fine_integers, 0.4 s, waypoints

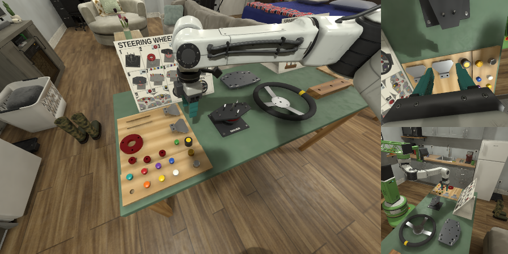R 839 34 114, 0 0 -100, -100 0 0, 54. Base. Camera 512 166 442, 58 -24 -78, -39 -92 0
83877,3377,11449,22146,-22224,-44,5400,0,0,0

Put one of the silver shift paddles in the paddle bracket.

85120,10556,6344,22169,-22248,-41,5400,25,-15,3
